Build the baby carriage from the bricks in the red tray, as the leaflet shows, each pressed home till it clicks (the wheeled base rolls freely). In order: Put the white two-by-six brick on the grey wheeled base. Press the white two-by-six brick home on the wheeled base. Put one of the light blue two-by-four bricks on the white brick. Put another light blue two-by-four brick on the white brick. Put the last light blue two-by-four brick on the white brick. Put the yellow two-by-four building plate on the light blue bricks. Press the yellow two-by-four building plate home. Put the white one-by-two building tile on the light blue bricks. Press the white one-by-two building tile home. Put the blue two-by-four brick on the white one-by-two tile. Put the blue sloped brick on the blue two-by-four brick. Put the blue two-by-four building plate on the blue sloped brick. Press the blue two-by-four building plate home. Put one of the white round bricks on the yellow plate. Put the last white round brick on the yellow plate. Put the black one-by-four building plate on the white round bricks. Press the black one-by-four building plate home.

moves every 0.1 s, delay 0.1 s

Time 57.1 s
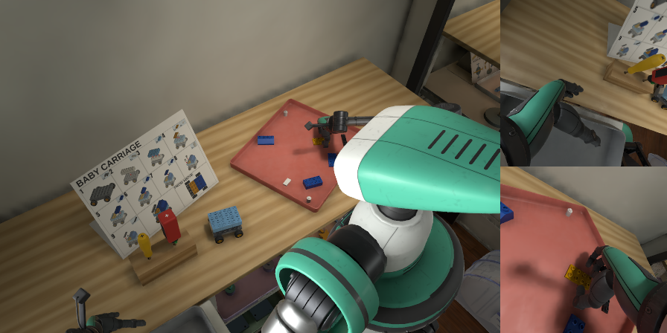C551 R567804533500600500489500599027t516518607i516575607m506544574r490540566l478539559e637718470 L421770347567564538574442466096t515512623i521394624m504394625r487393622l472396602e485740295

R500500500
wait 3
R499504501
R499509501500499500500
R499510500e495502501
R500508500
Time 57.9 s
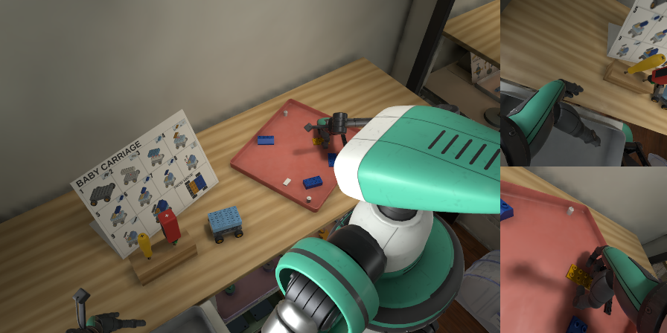C551 R567807533500600500488500599027t516518607i516575607m506544574r490540566l478539559e636719469 L421770347567564538574442466096t515512623i521394624m504394625r487393622l472396602e485740295

R500504501
R500504500
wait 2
R500501500t500503500i500498500
Rt501505500i501495500
hold
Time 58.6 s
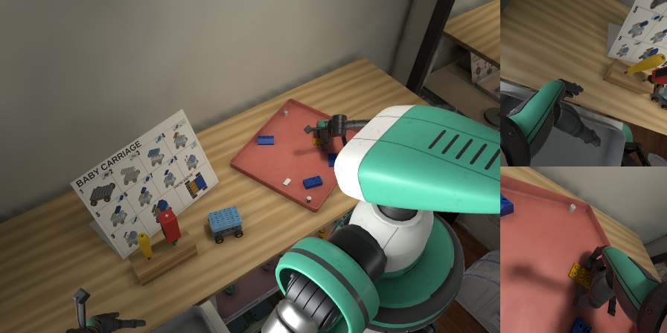C551 R567809533500600500489500599027t516518606i516575607m506544574r490540566l478539559e634719470 L421770347567564538574442466096t515512623i521394624m504394625r487393622l472396602e486740295

R500501500i501495500
Ri500496500
Ri500496500
Rt500496500i500496500
Ri501496500
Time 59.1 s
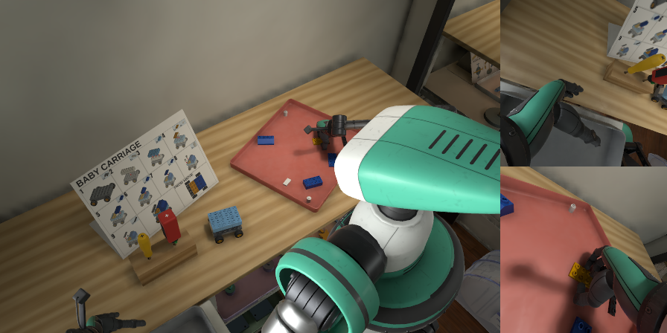C551 R567809533500600500488500599019t517523606i517568607m506544574r490540566l478539559e634719470 L421770347567564538574442466096t515512623i521394624m504394625r487393622l472396602e486740295

Rt500502500i500499500
Rt501508499i501496499m500500498r500500498l501501498
Rt501512498i501494497m500500497r500500497l501501497
Ri501492496m500500497
Rt501511497i502490496m500500497r500500497l501500498
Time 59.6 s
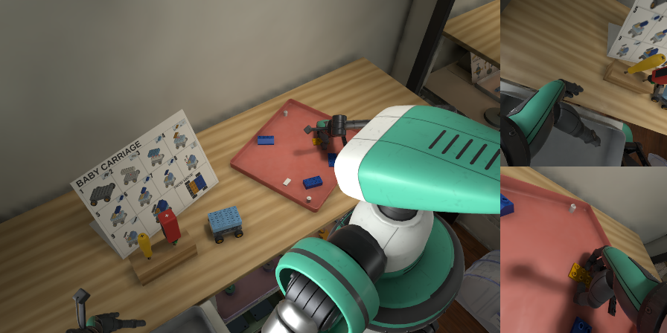C551 R567809533500600500488500599017t517524606i518566607m506544572r490540564l479539557e634719470 L421770347567564538574442466096t515512623i521394624m504394625r487393622l472396602e486740295

Rt501510497m500500497r500500497l501500498
Rm500500497l500500498
Ri501489495m500500497r500500497l500500498
hold
R500499500m500500497r500501497l500501498
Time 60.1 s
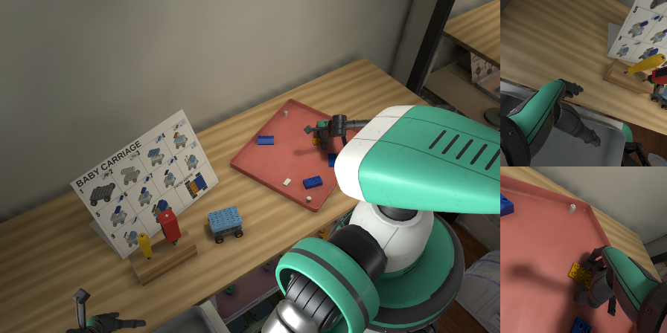C551 R567809533500600500489500599016t517525607i518567608m506544568r490540560l479540554e634719470 L421770347567564538574442466096t515512623i521394624m504394625r487393622l472396602e486740295

R501497500
R500494501m500500497l500501498
R500491500m500501498r499501498
R497483499
R493475497
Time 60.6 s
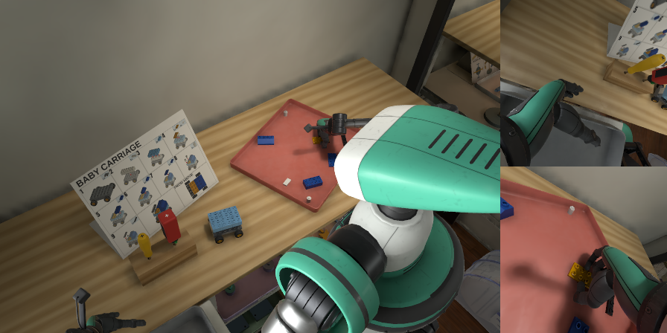C551 R567806533500600500488500599016t518525607i517567608m506544564r490541557l479541552e635718470 L421770347567564538574442466096t515512623i521394624m504394625r487393622l472396602e486740295

R482470492503496501500t499510496m500501499r500502499l500501499
R472469485507492503500
R461473474512486505500
R455478465515480506500
R452484458514477506500
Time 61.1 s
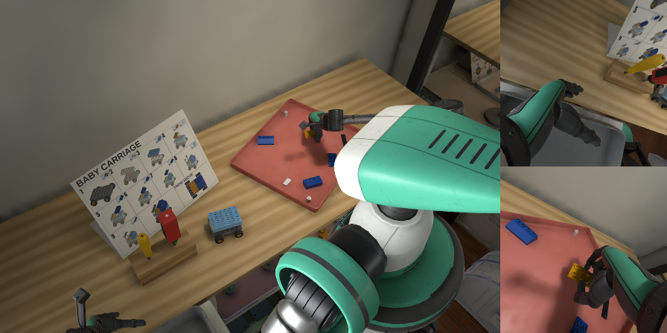C551 R555792527495599510477489597017t517525607i517567608m506546563r490543556l478542550e638715470 L421770347567564538574442466096t515512623i521394624m504394625r487393622l472396602e486740295

R452488455512476504500e494508500
R452491454509475503500e490508502
R453492454506475501500e488509502
R455494453504475499500e485510502
R456495452503474498500e481508503
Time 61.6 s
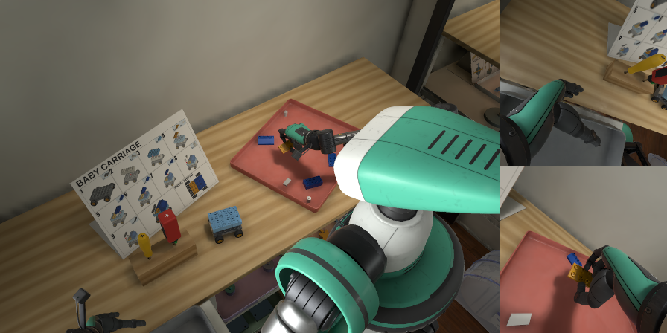C551 R529785504481595524440469574017t516525607i517567608m506546562r490543556l478542550e634719470 L421770347567564538574442466096t515512623i521394624m504394625r487393622l472396602e485740295

R457496450502474498500e478508504
R457496450502475498500e474508504
R458498449502475498500e471507504
R459499449502474498500e467504505
R460500449500474496500e461499506
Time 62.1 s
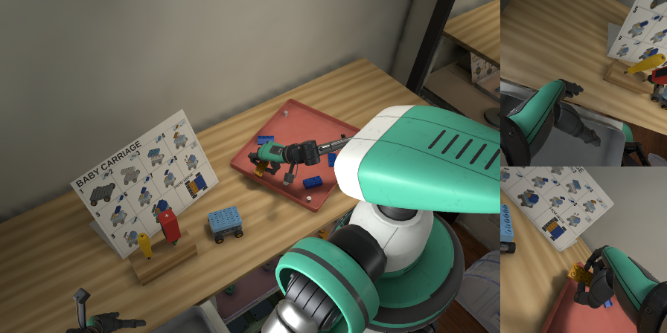C551 R505783477474595518412469536017t516525607i517567608m506546562r490543556l478542550e621724472 L421770347567564538574442466096t515512623i521394624m504394625r487393622l472396602e485740295

R460501449498474493500e453493506
R461501449496474490500e445483506
R463502450494474487500e439477502
R467503456493476486500e438476496
R471504462493480486500e443482489
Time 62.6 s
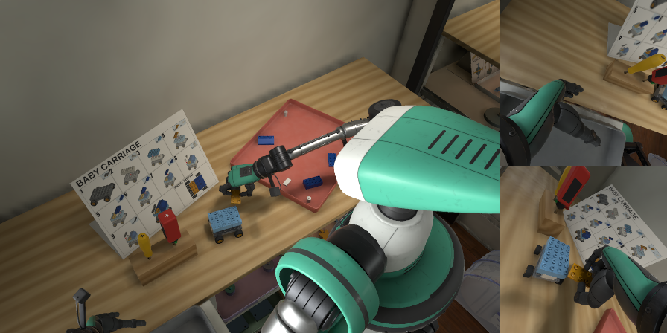C551 R484784449483599503402484491017t516525607i517567608m506546562r490543556l478542550e594718475 L421770347567564538574442466096t515512623i521394624m504394625r487393622l472396602e485740295

R479505470494485488500
R485505477495489491500
R491506486497494495500
R495507491499498498500
R498505496
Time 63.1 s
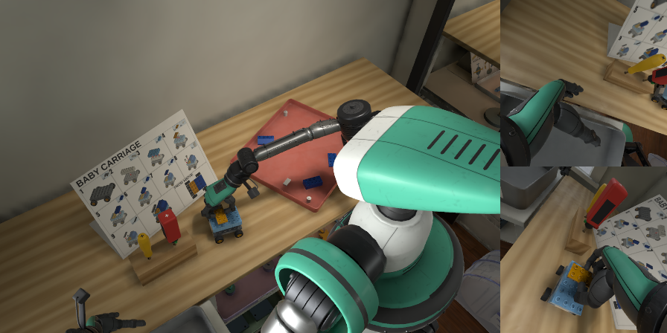C551 R473787434503600492406500467017t516525607i517567608m506546562r490543556l478542550e572715468 L421771347567564538574442466096t515512623i521394624m504394625r487393622l472396602e485740295

hold
hold
hold
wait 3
R501500501499501498500
R501501502497501497500
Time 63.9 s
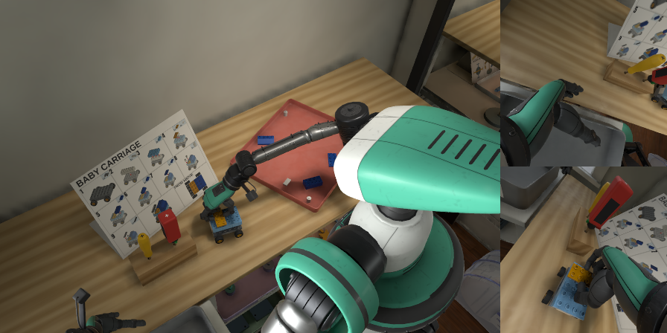C551 R473788433503600492406500467017t516525607i517567608m506546562r490543556l478542550e571716467 L421770347567564538574442466096t515512623i521394624m504394625r487393622l472396602e485740295

R500502503497501497500
R500503503498501497500
hold
R500501501499500499500
R501502500
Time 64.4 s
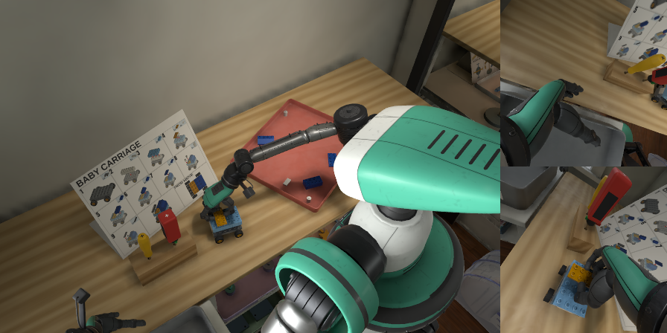C551 R473790434508599488405503468017t516525607i517567608m506546562r490543556l478542550e570717466 L421771347567564538574442466096t515512623i521394624m504394625r487393622l472396602e485740295

hold
R500502500
R500502500
R500503500
R500503500t500510495i502490496
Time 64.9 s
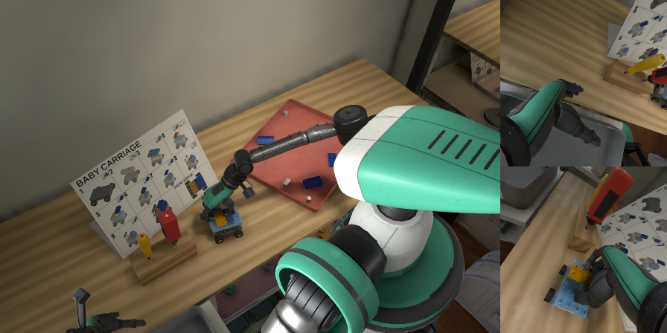C551 R473791434508599487405503468017t516525607i517567608m506546562r490543556l478542550e570717466 L421770347567564538574442466096t515512623i521394624m504394625r487393622l472396602e485740295

R501505500
hold
R501504500
R501502500
hold
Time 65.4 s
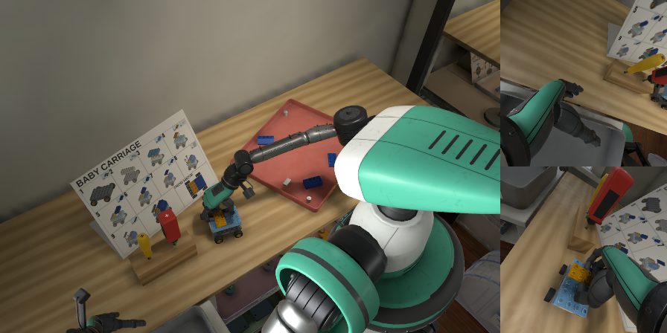C551 R473791434508599487405503468017t517525607i518567608m506546562r490543556l478542550e570718466 L421770347567564538574442466096t515512623i521394624m504394625r487393622l472396602e485740295

hold
hold
R501501500t499507497i501492498
Rt500502499i500497499
R501500500t500499500i500501500
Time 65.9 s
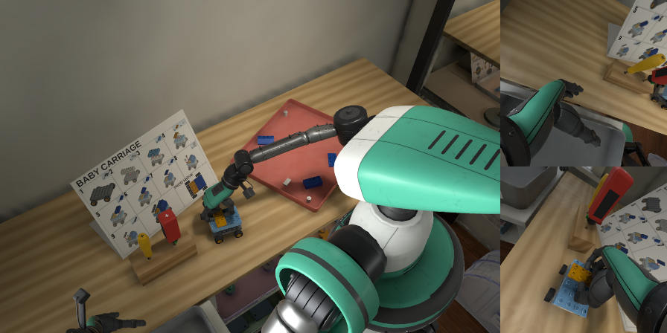C551 R473791434508599487405503468017t517525607i518567608m506546562r490543556l478542550e570718466 L421770347567564538574442466096t515512623i521394624m504394625r487393622l472396602e485740295

R501499500t500498500
R500496500t500497500i500502500
R500492500t500497500i500503500
R500489500t499496500i499506500m500499503r500499502l500499501
R500490500t500497500m500498507r500496504l501498505
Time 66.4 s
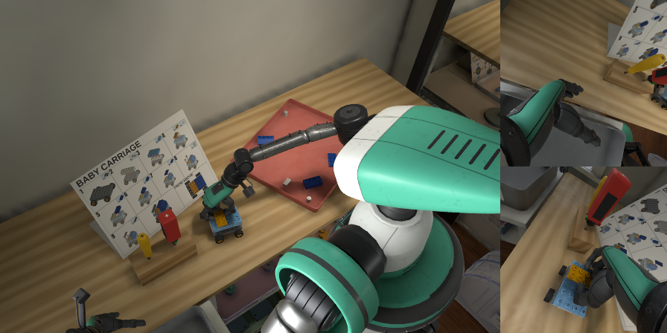C551 R473789434508599487405504468021t517522607i517570608m506546563r490543556l478542550e571717466 L421770347567564538574442466096t515512623i521394624m504394625r487393622l472396602e485740295

R500494500m500498507r500499505l500499504
Rm500499507r500499503l501498504
Rm500500505r500501505l500499504
Rm500500504l501499504
R501500500501500500500t500502500i500497500r500499505l500500504
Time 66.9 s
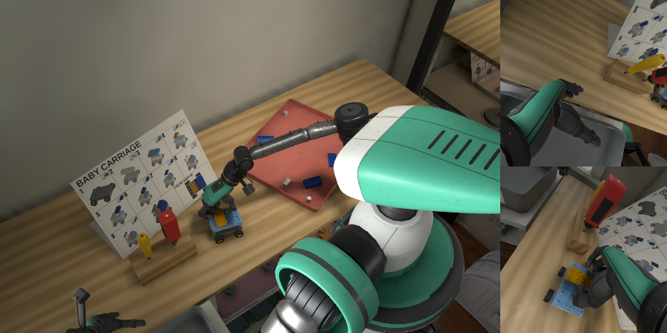C551 R473787434508599487405504468025t517519607i517574608m506543572r490541562l478539557e571716467 L421770347567564538574442466096t515512623i521394624m504394625r487393622l472396602e485740295

R501499500503500502500t501508500i501491500r500499503e501493503
R501499499506500505500t501511500i501488500
R501499499508500506500t501510500i501492500
R502500499508499505500t500507500i500495500
R501499500505499503500t499495499i500499499
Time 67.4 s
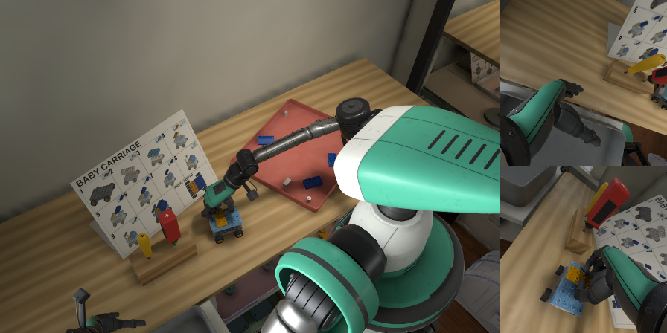C551 R473786434502600496405501468009t518530607i518563608m506543574r490540566l478539560e572713469 L421770347567564538574442466096t515512623i521394624m504394625r487393622l472396602e485740295

R500499500t500498498i501495498m500500498r500500498l501500498
Rt500498500i500498500m500500501r499500500l501500500
Rt500502500m500500501r500500501
Rt500504501i500501501r500500501l500500501
Rt500501499i500499499
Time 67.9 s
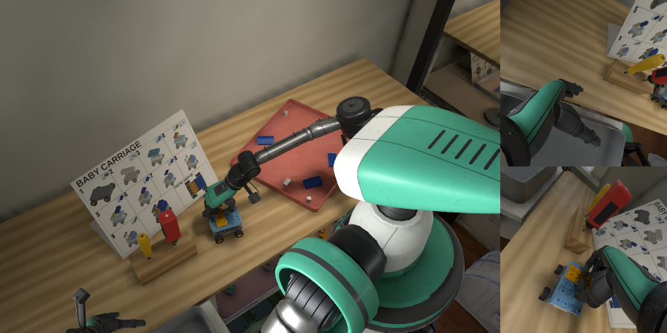C551 R473786434500600499406500467008t517529606i518561608m506543574r490540566l479539560e572713469 L421770347567564538574442466096t515512623i521394624m504394625r487393622l472396602e485740295

Rt501505498i501495497m500500498r500500498l500500498
Rt500501500i500499500m500501500r500500499l501500500
R500500500t500504499i500497499m500500499r500500499l500500499
R500503500t500500501i500503502m500500501r500500501l500500501
R500507500i500502501
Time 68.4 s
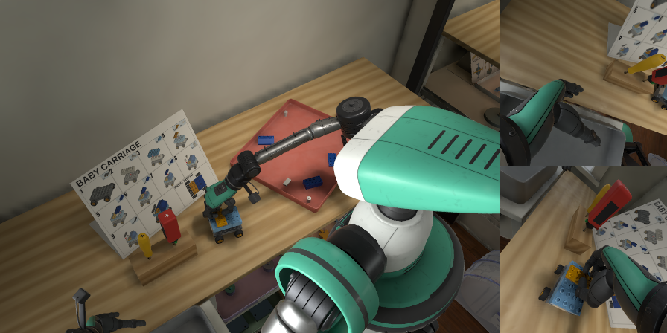C551 R473787434500600499406500467003t518534605i518558607m506543573r490540565l479539559e572713469 L421770347567564538574442466096t515512623i521394624m504394625r487393622l472396602e485740295

R500509501
R500509500
R501511500i499502501
R502514500
R502515501t500499502i499502502
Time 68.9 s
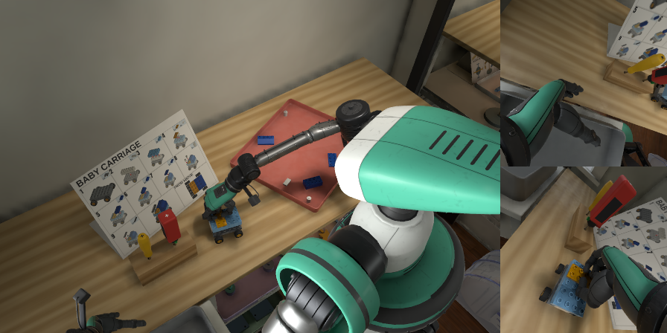C551 R473789434499600499406499467003t518534605i518560606m506543574r490540566l478539560e572714468 L421770347567564538574442466096t515512623i521394624m504394625r487393622l472396602e485740295

R502515501
R502515501t500501501i499500502
R503513501t500504500i500497501m500500498r500500498l500501498
R504509501t501507498i501494499m500500497r500500497l501500497
R503503501t501507499m500500497l501501497
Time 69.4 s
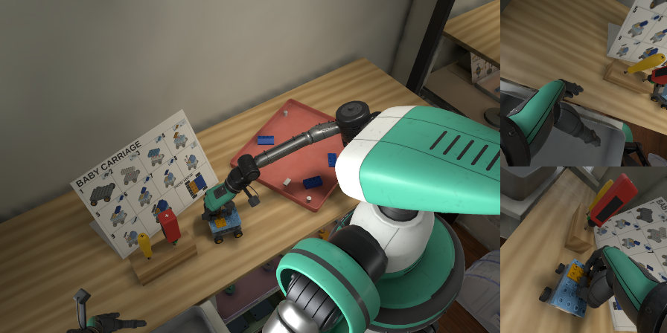C551 R473790434499600499405499467000t517536603i519559604m507543573r490540565l478539559e572715468 L421770347567564538574442466096t515512623i521394624m504394625r487393622l472396602e485740295

R502498500m500500497r500500497l501501497
R501492499t500499501i500500502m500500497r500500497
R500487500t499492504i498507505m500500502r500500502l500500502
R500486500i498506503m500499503r500501504l500500502
R501492500i499505502
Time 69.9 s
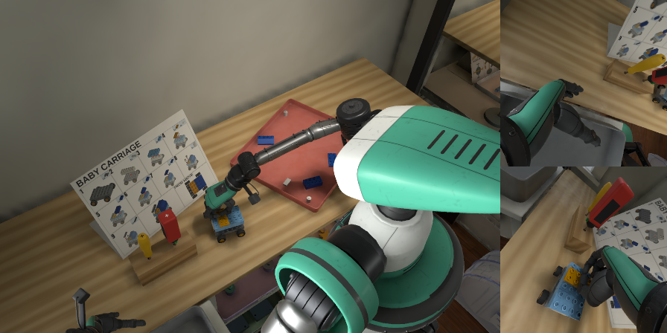C551 R473787434500600499406500467000t518537605i519558607m507543570r490540563l479540557e572714469 L421770347567564538574442466096t515512623i521394624m504394625r487393622l472396602e485740295

R500497500m500500502r500500502l500500502
Rt500499500
hold
R501499502t500497500i499502500m500501501l500499501
R503496510501499504500t500492501i499508500e507496505
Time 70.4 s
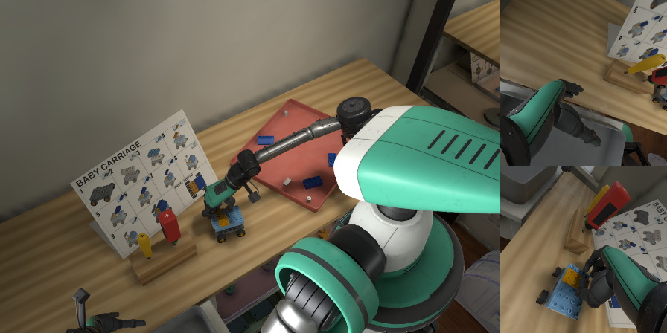C551 R473785434500600499406500467004t517533606i518561608m507543573r490540566l479540559e573713469 L421770347567564538574442466096t515512623i521394624m504394625r487393622l472396602e485740295

R505493519502498508500t499487500i498513500e517495510
R511494525504495513500t498485503i498516502e529498514
R518497528507492517500t497484509i498517511
R527499530509489516500t498485515i499515517
R533500531509487512500t501483514i500516514
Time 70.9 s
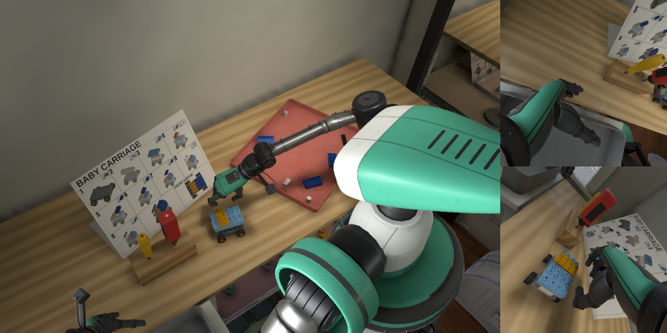C551 R479783446479597507411483458034t515514613i515582615m507544574r490540566l478539560e584712475 L421771347567564538574442466096t515512623i521394624m504394625r487393622l472396602e485740295

R537502531508486505500t501480508i500514507
R539502529508486499500t502483502i500515499
R541504526507486496500t500489500i500510498
R543506523505486493500t499494499
R543508521501486489500
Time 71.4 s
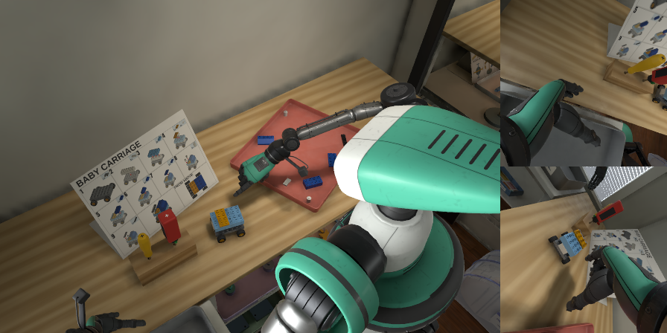C551 R499784462472595515425488435069t516489624i515602625m507544574r490540566l478539560e605708479 L421771347567564538574442466096t515512623i521394624m504394625r487393622l472396602e485740295

R541510518497486485500e510498500
R535513514494488483500
R528516511492490483500
R520518506493493486500
R513518503495496491500
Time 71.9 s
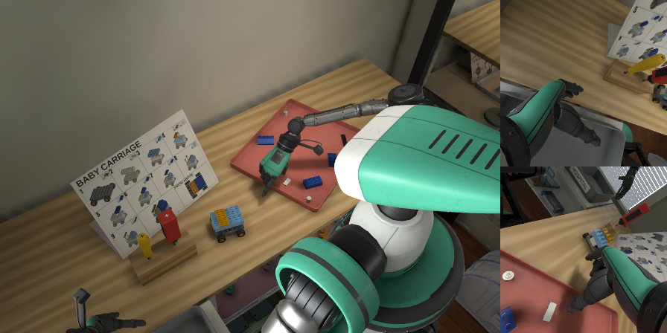C551 R519791470494600503439499420071t515488623i515604624m507544574r490540566l478539560e610709479 L421770347567564538574442466096t515512623i521394624m504394625r487393622l472396602e486740295

R508517501
R504514501
R501508500
hold
R500500500
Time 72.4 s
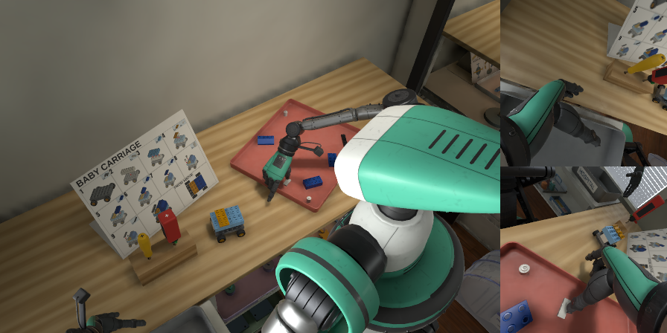C551 R522798470500600500441500419071t515488623i515604624m507544574r490540566l478539560e607713478 L421770347567564538574442466096t515512623i521394624m504394625r487393622l472396602e486740295

hold
hold
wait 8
R500507501
R500514501
R501513501
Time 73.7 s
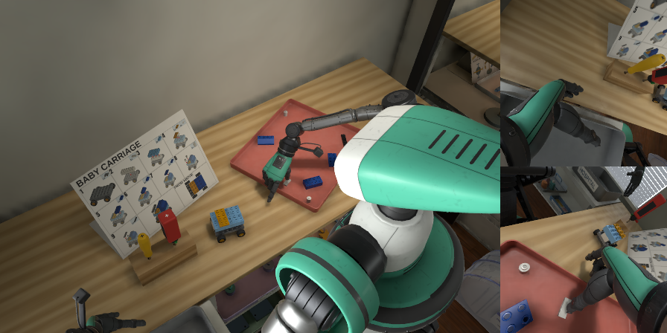C551 R522800471500600500441500419071t515488623i515604624m507544574r490540566l478539560e606713478 L421770347567564538574442466096t515512623i521394624m504394625r487393622l472396602e486740295

R500508501
R500504500
hold
R501501500
R500501500499500500500
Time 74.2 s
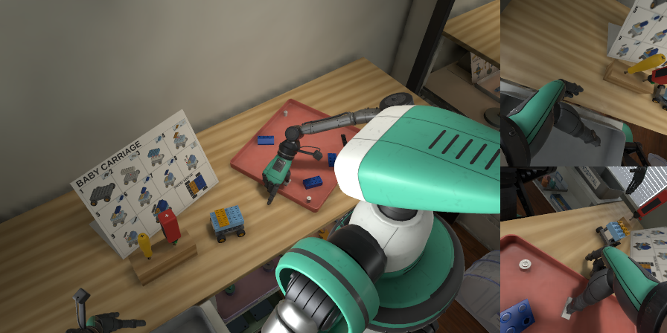C551 R522803471500600501441500419072t515487623i515604624m507544574r490540566l478539560e605715477 L421770347567564538574442466096t515512623i521394624m504394625r487393622l472396602e486740295

Rt500501500
hold
Rt500502501
hold
R501500503
R501500506t501503501
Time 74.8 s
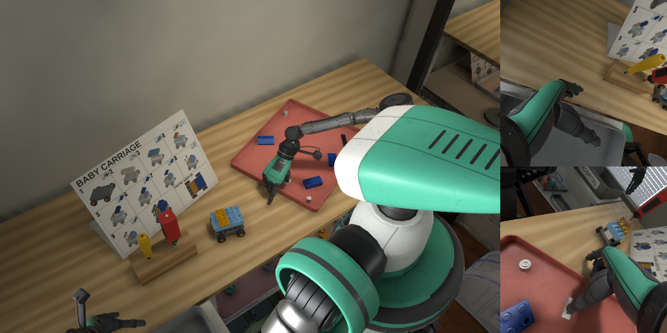C551 R522803471500600500441500419072t515487623i515604624m507544574r490540566l478539560e605716477 L421770347567564538574442466096t515512623i521394624m504394625r487393622l472396602e486740295

R501501510
R501501512t500501500
R501501511
R501501510t499499499e497498501
R501501509
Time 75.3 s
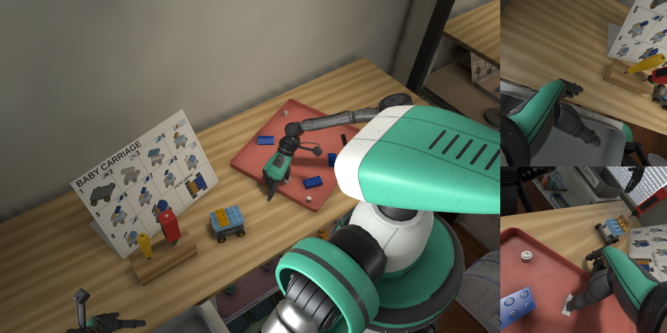C551 R523803475500600500441500419069t516490624i515604624m507544574r490540566l478539560e604716477 L421770347567564538574442466096t515512623i521394624m504394625r487393622l472396602e486740295

R501501508t498498499
R501500505
R501499502t498499499
R500496501t499501499
R500494500t500503500
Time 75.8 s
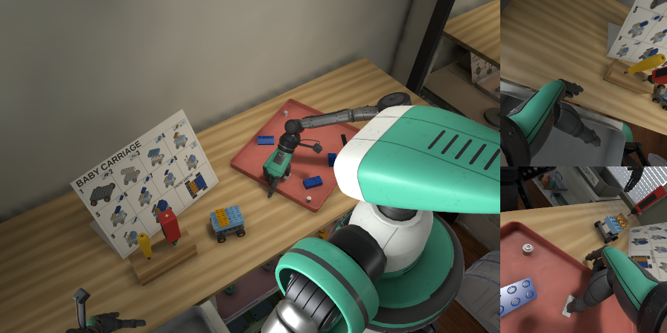C551 R523803478500600500441500419071t515488622i515604624m507544574r490540566l478539560e604715477 L421770347567564538574442466096t515512623i521394624m504394625r487393622l472396602e485740295

R500495500t500501501
Rt501499501
hold
Rt501498500
Rt500499500
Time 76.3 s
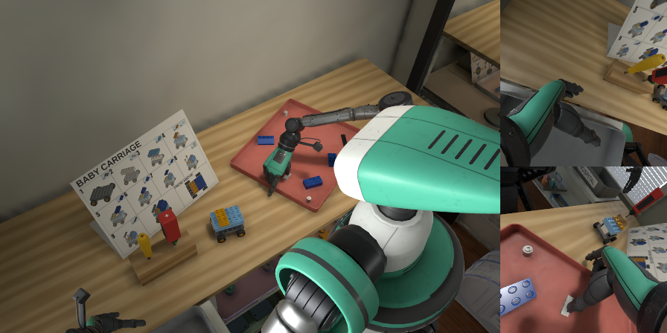C551 R523801478500600500441500419071t515488623i515604624m507544574r490540566l478539560e604715477 L421770347567564538574442466096t515512623i521394624m504394625r487393622l472396602e485740295

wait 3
R502491502t500505501i500499500
R504484506t500512501i500493501
R509484513t500515501i500489501
R514491519500501500500t500514496i500491500
R515500521t500512490
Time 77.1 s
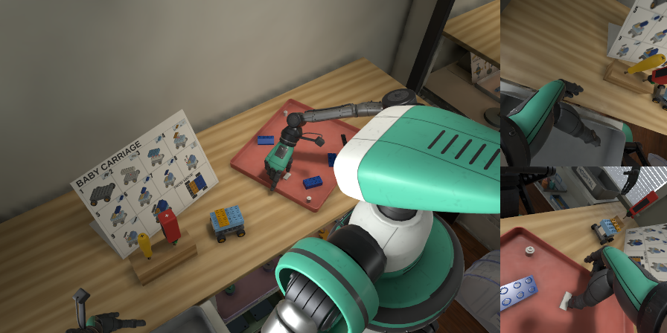C551 R525797481500600500441500419056t515498624i515595627m507544574r490540566l478539560e607712478 L421770347567564538574442466096t515512623i521394624m504394625r487393622l472396602e485740295

R514508519t501513483i500493491
R509514513t501509486i500491485
R505515507i501490483
R502514503t499500499i501495493
R501512501t500505499i500499502m500500499r500500499l500500499e494502499
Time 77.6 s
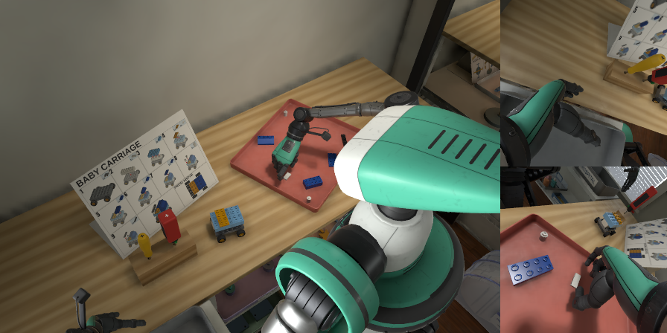C551 R531801489500600500440499420031t517516607i516580612m507544574r490540566l478539560e608715477 L421770347567564538574442466096t515512623i521394624m504394625r487393622l472396602e485740295

R500507500t500502499i500499498m499500500r499500500l501500500
Rt500502499i500499498
Rt500504499i501494495m500500498r500501498l500500498
Rt500499500i500500498m500500501r500500501l500500501
Rt500501500i500500499m500500501r501500500l500500501
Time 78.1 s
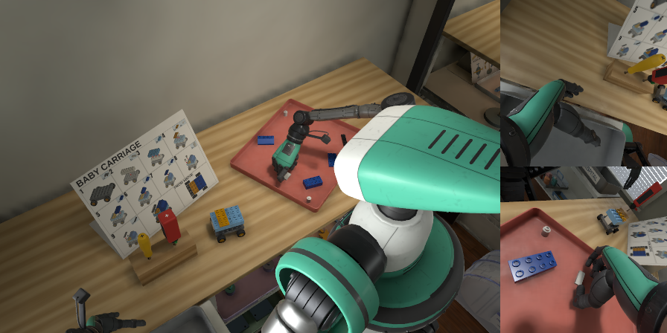C551 R531804489500600500440500420027t516519606i516577609m506544574r490540565l479539559e606715477 L421771347567564538574442466096t515512623i521394624m504394625r487393622l472396602e485740295

Rt500498501i500501500r500500501l500500501
Rt500499500
hold
R500501500
R500505500t500499500
R500508500
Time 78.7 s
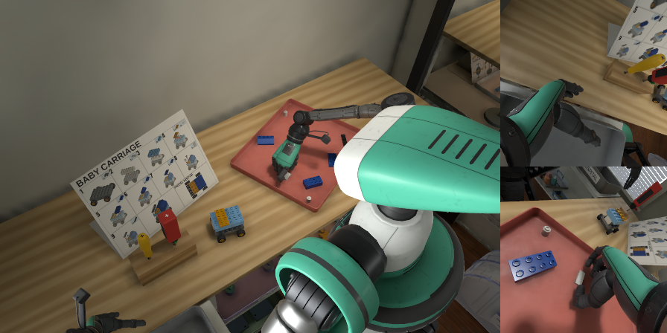C551 R531805489500600500440500420027t516518606i516576608m506544574r490540566l478539560e606715477 L421770347567564538574442466096t515512623i521394624m504394625r487393622l472396602e485740295

R499508500
R499507499
R500505500
R501503500
R500502500
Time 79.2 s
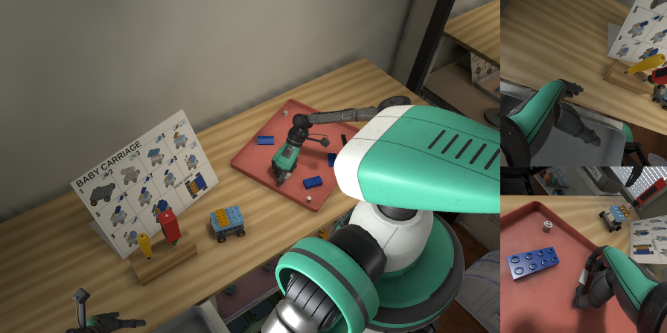C551 R531808490500600500440500420027t516518607i516576608m506544574r490540566l478539560e604718476 L421770347567564538574442466096t515512623i521394624m504394625r487393622l472396602e485740295

hold
hold
Rt500503500i500497500
R501502500t500505500i500495500
hold
Ri501496501
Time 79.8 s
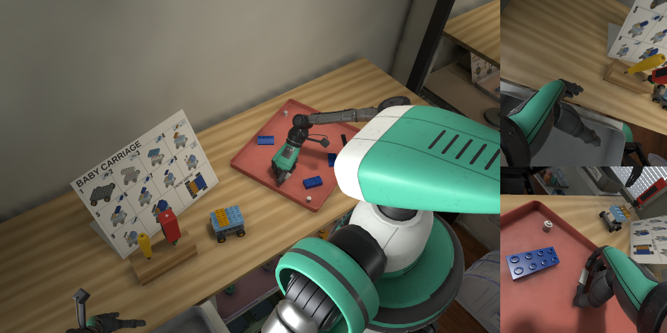C551 R531809489499600500440500420023t516521606i517572607m506544574r490540566l478539560e604718476 L421770347567564538574442466096t515512623i521394624m504394625r487393622l472396602e485740295

Rt501502500i501496501
Ri501496501
Rt500496500i500495500
Ri500495500
Rt500502500i500499500m500500499
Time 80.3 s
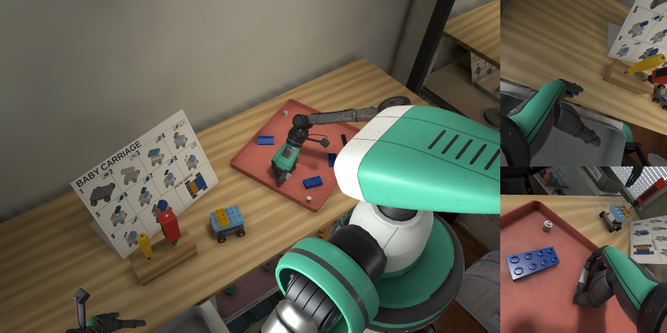C551 R531809489500600500440500420019t517521606i518566607m506544574r490540566l478539560e604718476 L421771347567564538574442466096t515512623i521394624m504394625r487393622l472396602e485740295

Rt500507499i500497499m500500497r500500498l501500498
Rt501511498i501495498r500500497
R500501500i501493497m500500497l501501497
Rt501509498i502491497m500500497r500500497
Rm500500497r500500497l501500498
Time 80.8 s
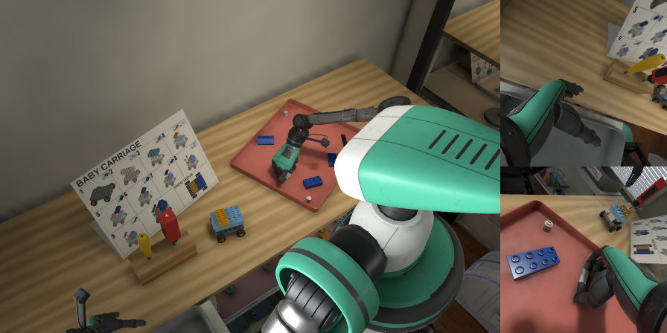C551 R531809490500600500440500420016t517524606i518566607m506544571r490540563l479540557e604718476 L421770347567564538574442466096t515512623i521394624m504394625r487393622l472396602e485740295

Ri501491497m500500497l500500498
Rm501500497r500500497l500500498
hold
R500500500m500500497r500501497l500501498
R500498500
